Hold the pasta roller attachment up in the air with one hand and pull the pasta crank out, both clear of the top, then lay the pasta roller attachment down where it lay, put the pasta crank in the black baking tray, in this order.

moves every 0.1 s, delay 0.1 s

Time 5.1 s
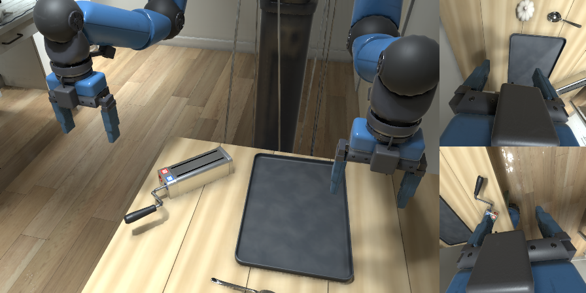C539 R435611397500600500405500530094e466578466 L561612355500600500405500530094e578577429

hold
R506501502500501500500
R514504505499504501500
R524508508498508502500
R532510511497511502500
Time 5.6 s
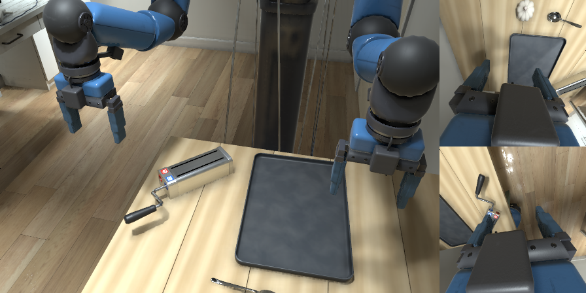C539 R439613398499600499406500534094e468579468 L561612355500600500405500530094e578577429

R536511512496514503500
R536513512496516503500
R534514512496517503500
R532514511496517503500
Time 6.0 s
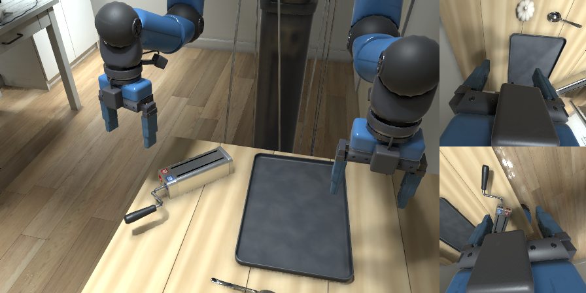C539 R455618403494600494416498554094e477586478 L561612355500600500405500530094e578577429

R531515510495517503500
R531516511495517503500
R533519512496517503500
R535522512496517503500
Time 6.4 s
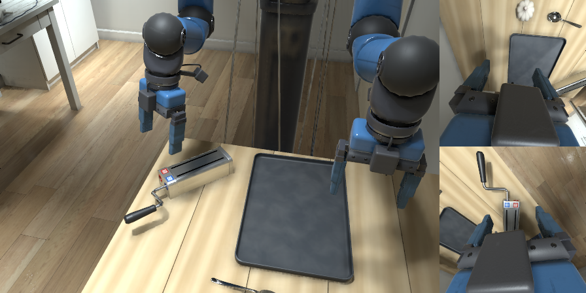C539 R469625408486599490433498574094e484590489 L561612355500600500405500530094e578577429

R534524512496514503500
R530525511497510502500
R523522508499505500500
R516517505
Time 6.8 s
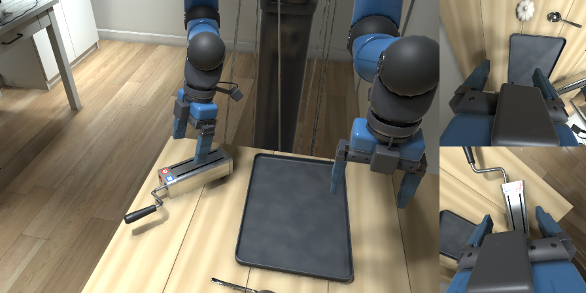C539 R483636413480597489448499586094e487591498 L561612355500600500405500530094e578577429

R509510503
R503504502500500500500
R501501501
hold
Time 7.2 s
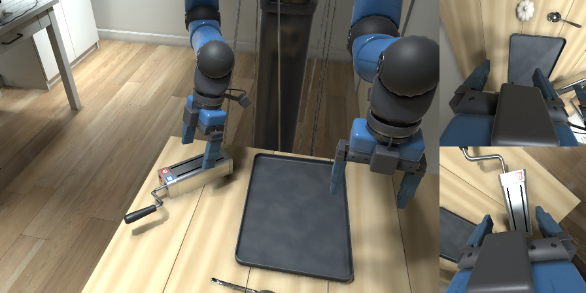C539 R486640414480597489449499586094e488592499 L561612355500600500405500530094e578577429

hold
R497503502
R491510505
R491521506
R495532503
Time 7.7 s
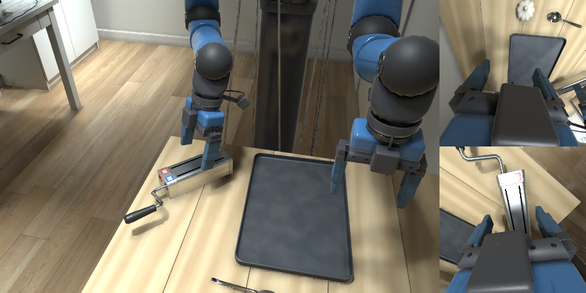C539 R485642415480597489449499586094e487592501 L561612355500600500405500530094e578577429

R498534501
R499530500
R500522500
R500514501
